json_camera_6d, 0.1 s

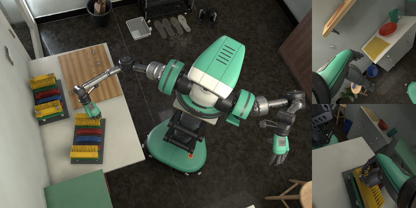R -372 69 1725, -7 41 91, 67 70 -26, 2, tips 12 35 122, 17 59 123, 7 43 71, -10 40 63, -21 39 57. L 555 235 1348, -8 42 91, -7 -91 41, 96, tips 15 12 123, 21 -106 124, 4 -106 125, -13 -107 122, -28 -104 102. Base. Camera 1766, 7 -41 -91
{"right": {"position": [-0.372, 0.069, 1.725], "rotation": [0.739, -0.590, 0.324, 0.669, 0.696, -0.260], "gripper": 0.002, "thumb": [0.012, 0.035, 0.122], "index": [0.017, 0.059, 0.123], "middle": [0.007, 0.043, 0.071], "ring": [-0.010, 0.040, 0.063], "little": [-0.021, 0.039, 0.057]}, "left": {"position": [0.555, 0.235, 1.348], "rotation": [-0.995, 0.035, -0.098, -0.072, -0.909, 0.410], "gripper": 0.096, "thumb": [0.015, 0.012, 0.123], "index": [0.021, -0.106, 0.124], "middle": [0.004, -0.106, 0.125], "ring": [-0.013, -0.107, 0.122], "little": [-0.028, -0.104, 0.102]}, "base": [0.000, 0.000, 0.000]}

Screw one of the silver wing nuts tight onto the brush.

{"right": {"position": [-0.373, 0.068, 1.725], "rotation": [0.907, -0.354, 0.230, 0.416, 0.842, -0.344], "gripper": 0.000, "thumb": [0.019, 0.066, 0.108], "index": [0.023, 0.028, 0.107], "middle": [0.007, 0.043, 0.069], "ring": [-0.010, 0.040, 0.061], "little": [-0.020, 0.039, 0.054]}, "left": {"position": [0.555, 0.234, 1.348], "rotation": [-0.995, 0.035, -0.099, -0.072, -0.909, 0.411], "gripper": 0.096, "thumb": [0.015, 0.012, 0.123], "index": [0.021, -0.106, 0.124], "middle": [0.004, -0.106, 0.125], "ring": [-0.013, -0.107, 0.122], "little": [-0.028, -0.104, 0.102]}, "base": [0.000, 0.000, 0.000]}
